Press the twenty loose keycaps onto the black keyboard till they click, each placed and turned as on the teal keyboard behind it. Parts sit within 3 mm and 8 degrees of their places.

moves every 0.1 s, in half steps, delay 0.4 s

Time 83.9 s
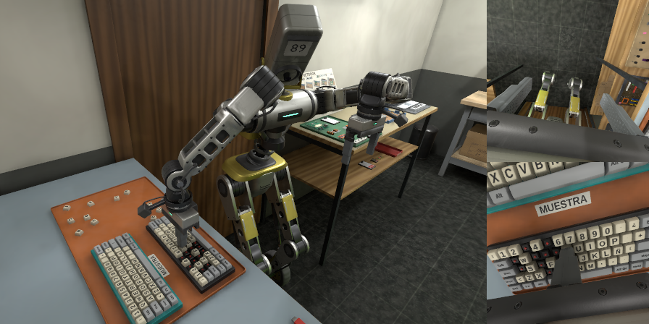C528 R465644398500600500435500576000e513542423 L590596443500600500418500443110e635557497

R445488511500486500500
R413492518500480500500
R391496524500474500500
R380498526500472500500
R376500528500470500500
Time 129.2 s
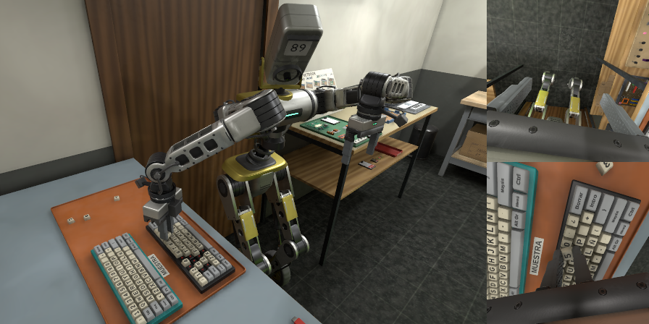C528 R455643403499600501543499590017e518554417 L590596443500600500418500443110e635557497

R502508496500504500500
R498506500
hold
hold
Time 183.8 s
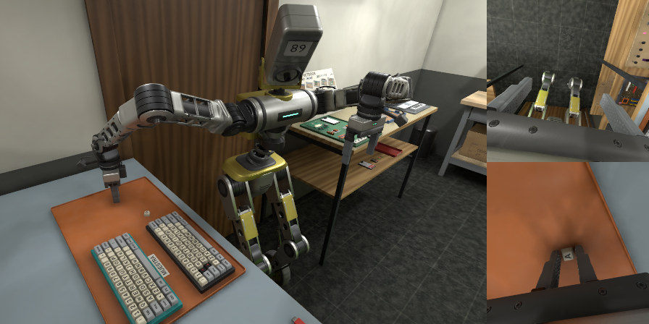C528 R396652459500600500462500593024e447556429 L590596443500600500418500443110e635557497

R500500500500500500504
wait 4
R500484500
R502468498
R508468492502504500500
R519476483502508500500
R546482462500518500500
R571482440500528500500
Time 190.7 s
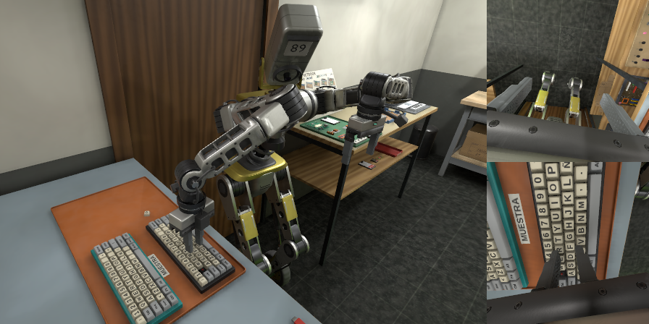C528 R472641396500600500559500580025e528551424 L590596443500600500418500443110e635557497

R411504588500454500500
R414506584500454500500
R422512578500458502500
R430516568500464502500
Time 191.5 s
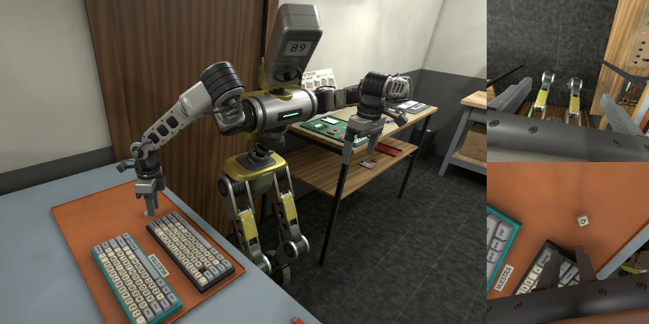C528 R435643433501600499499501600025e488540420 L590596443500600500418500443110e635557497

hold
hold
R500514498
R500528498
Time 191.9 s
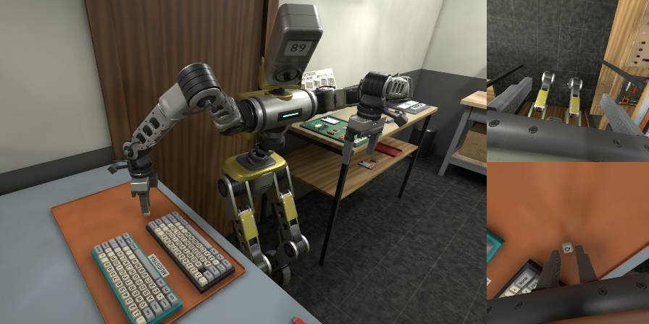C528 R428647440500600500486500599025e476541421 L590596443500600500418500443110e635557497

R500528500
R500518500
R500508500
hold
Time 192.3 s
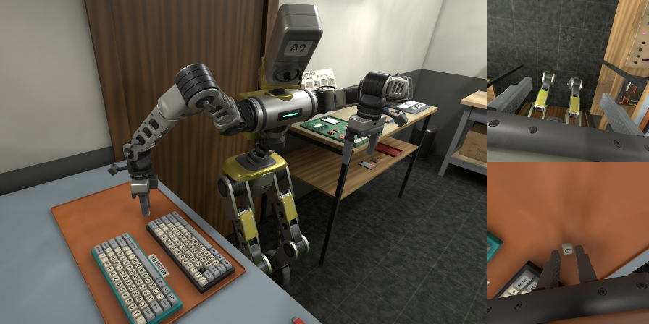C528 R428649440500600500486500599025e476542421 L590596443500600500418500443110e635557497

R500500500
hold
R500500500500502500487
hold
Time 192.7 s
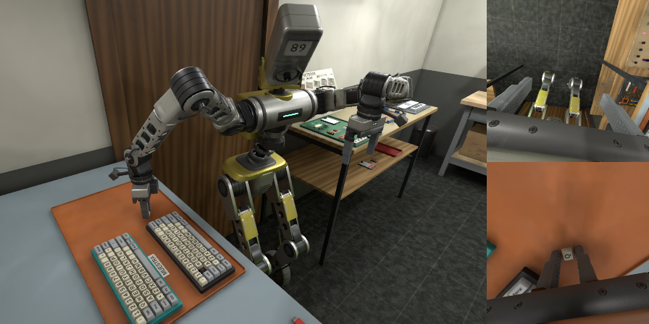C528 R428652440500600500486500599025e473544421 L590596443500600500418500443110e635557497

R500500500500500500500
hold
hold
R500502500500500500493
R500502500500500500504
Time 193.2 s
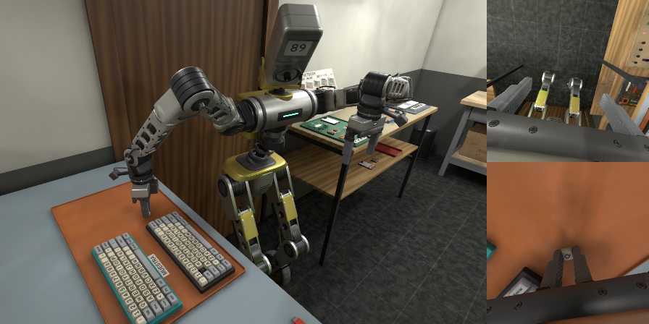C528 R428652440500600500486500599017e473544421 L590596443500600500418500443110e635557497

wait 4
R500484500
R500468498
R506456492500504500500
R517456483500508500500
R538472460500520500500
R557490437500532500500
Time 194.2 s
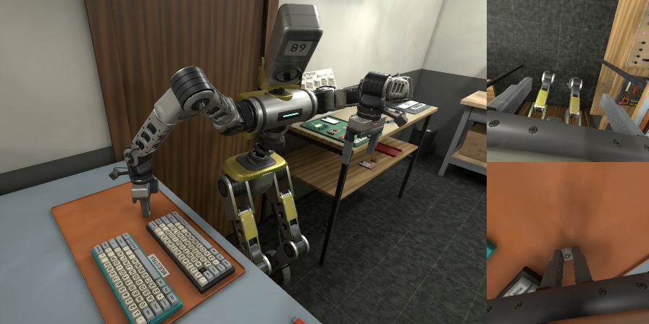C528 R428651440500600500486500599017e473543421 L590596443500600500418500443110e635557497

R572500418500538500500
R579500410500542500500
R583500406500544498500
R583500406498546498500e590522507
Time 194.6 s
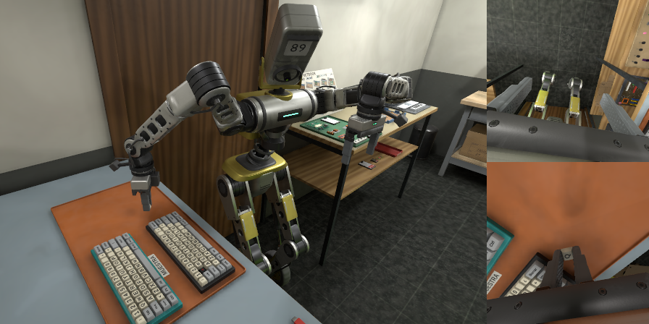C528 R432643435500600500494500600017e484540420 L590596443500600500418500443110e635557497

R583500408498546498500e581524512
R583500408500546500500e577530512
R583500406500546500500
R581500408498546498500
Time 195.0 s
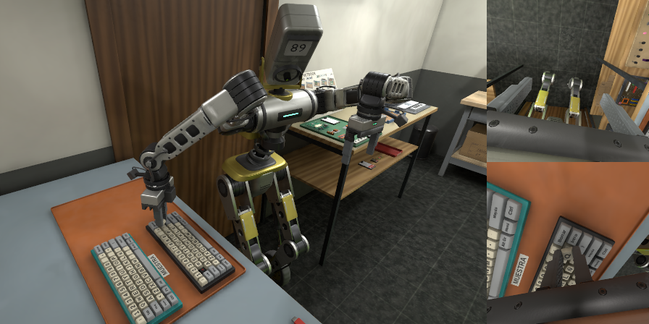C528 R448643417500600500523500597017e506544418 L590596443500600500418500443110e635557497

R574502416498542498500
R566504425500536498500
R547504448500526500500
R526506471498516500500
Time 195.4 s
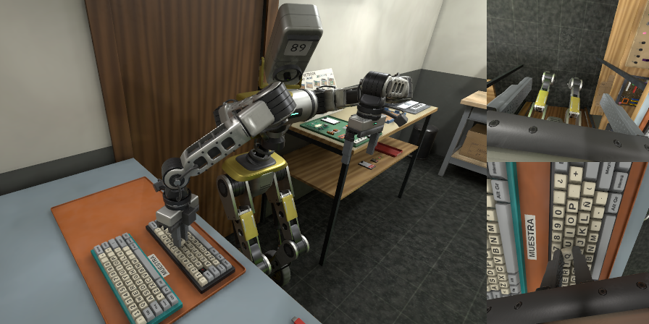C528 R464643399499600501550500587017e523551421 L590596443500600500418500443110e635557497

R509508488
R500510496
hold
hold
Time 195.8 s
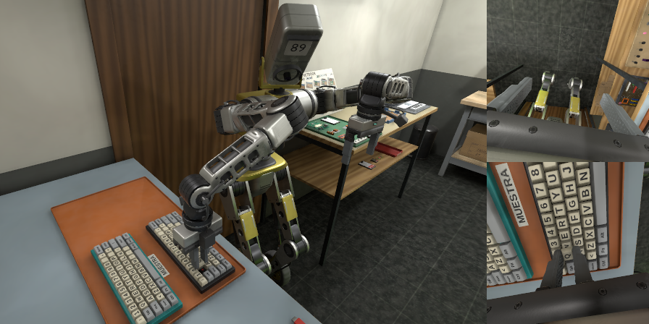C528 R480644381500600501573500568017e531558422 L590596442500600500418500443110e635557497

hold
R500500500500500500510
R500500500500500500505
hold
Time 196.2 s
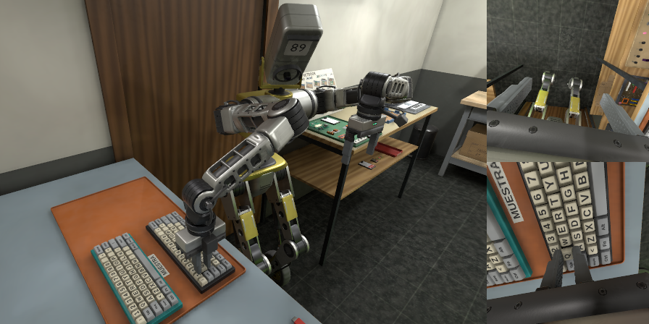C528 R481646380500600500575500566017e531559421 L590596443500600500418500443110e635557497

hold
R500498500
R500494500
R500494500
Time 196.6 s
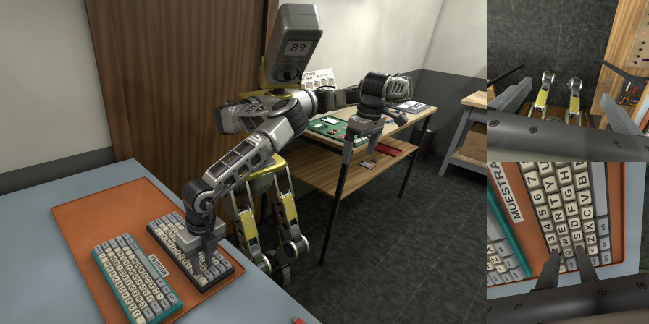C528 R481646380500600500575500566025e531559421 L590596443500600500418500443110e635557497

hold
hold
R500500500500500500478
hold
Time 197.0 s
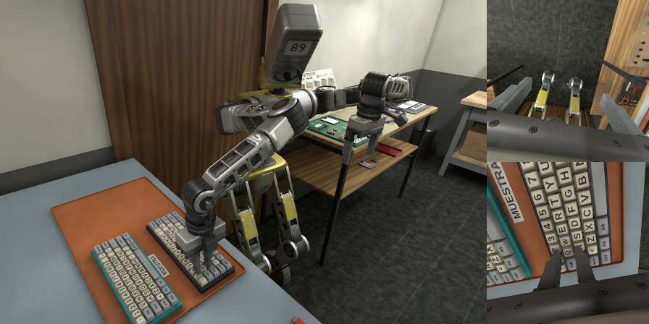C528 R481645380500600500575500566022e531559421 L590596443500600500418500443110e635557497

hold
hold
R500502500
R500506500
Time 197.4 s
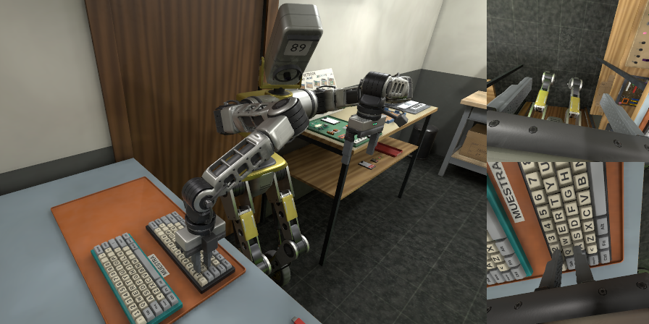C528 R481645380500600500575500566004e531559422 L590596443500600500418500443110e635557497

R500512500
R500520500
R500528500
R500528502
R500524502
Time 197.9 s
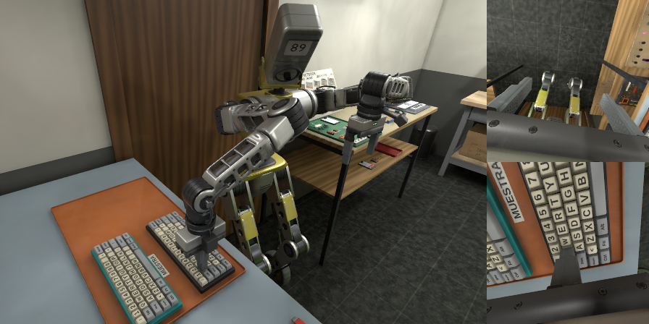C528 R481645380500600500575500566000e531559421 L590596443500600500418500443110e635557497

R502508502
R500490502
R500486502
hold
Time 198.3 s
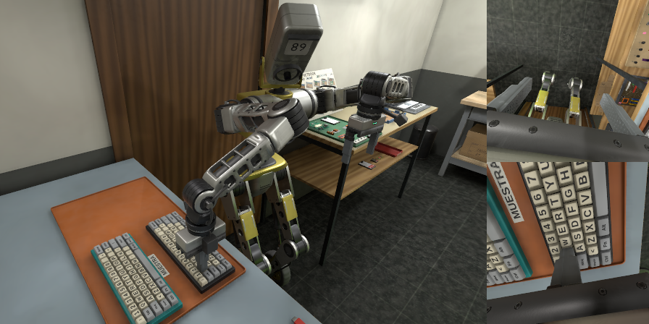C528 R481646380500600499575501566000e531560421 L591596443500600500418499443110e635557497

hold
hold
R500486498500500500540
R500472500500500500540e498480508
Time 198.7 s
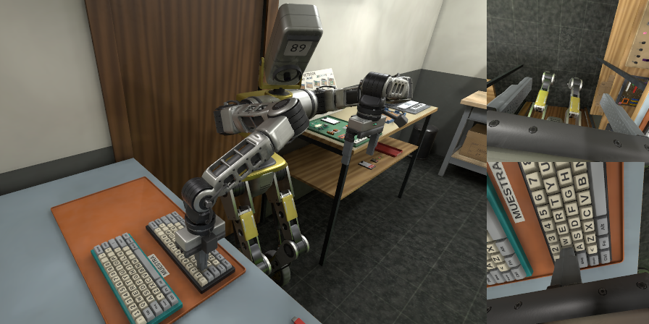C528 R481645380500600500575500566000e531559422 L590596442500600500418500443110e635557497

R500470506500500500540
R495474516500500500540
R486456531500500500540
R478432547502500500537
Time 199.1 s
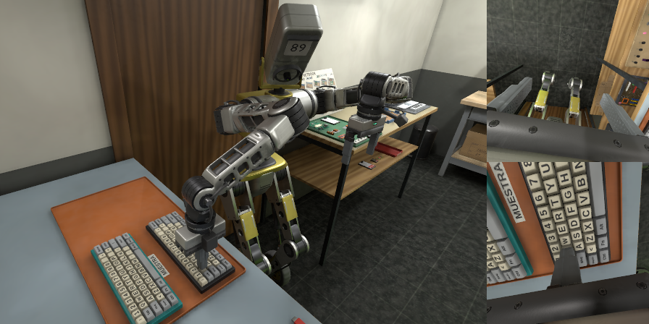C528 R481644380500600500575500566000e531558422 L590596442500600500418500443110e635557497

R471414561
R468406568500500500500
R468402570e498440548
R470404569e496442548
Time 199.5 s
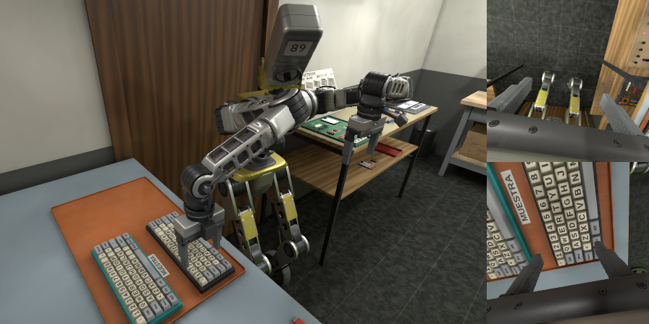C528 R479636383500600500575500566083e532553425 L590596442500600500418500443110e635557497

R471412565e494452544
R473422557e494462538
R482446539
R491470522
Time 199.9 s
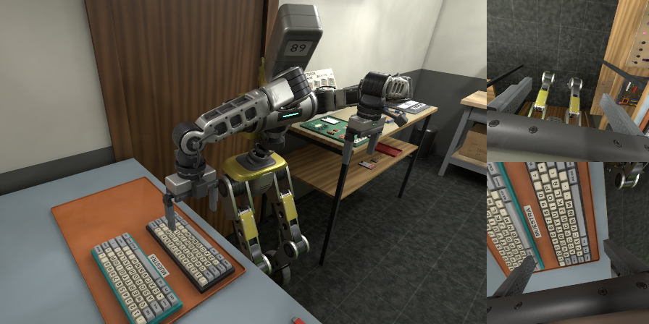C528 R474619395500600499575500566110e532541434 L590596443500600500418500443110e635557497

R496490508
R498498502
hold
hold
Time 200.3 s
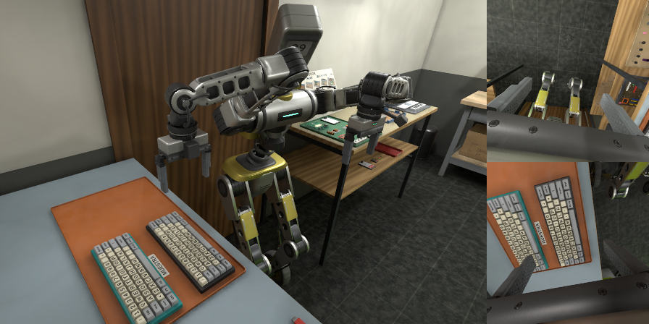C528 R468600409500600499575500566110e531533442 L590596443500600500418500443110e635557497

hold
hold
hold
hold
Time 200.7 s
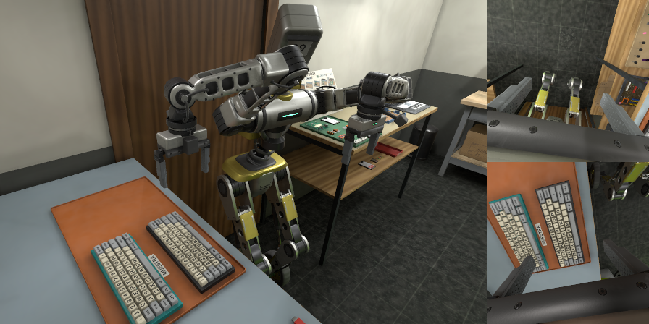C528 R468598410500600500575500566110e531532443 L590596443500600500418500443110e635557497

hold
hold
hold
hold
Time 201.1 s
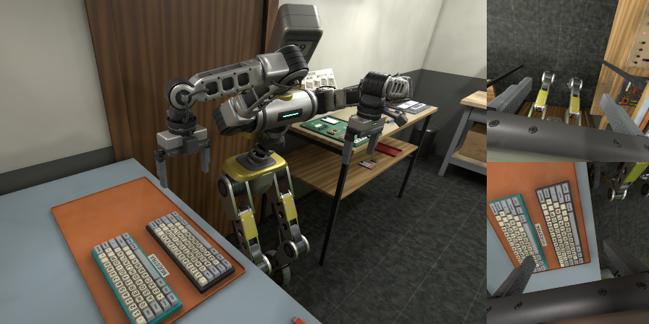C528 R468598410500600500575500566110e531532442 L590596443500600500418500443110e635557497

hold
hold
hold
hold
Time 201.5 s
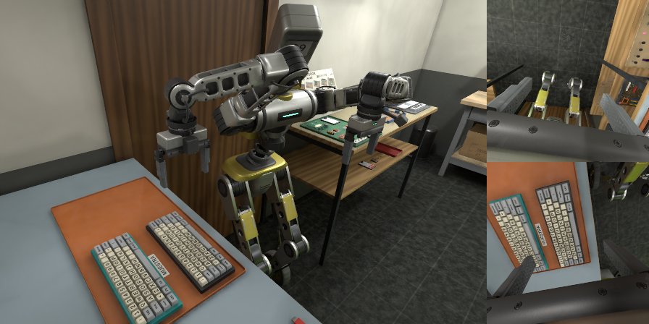C528 R468598410500600500575500566110e531532442 L590596443500600500418500443110e635557497

done
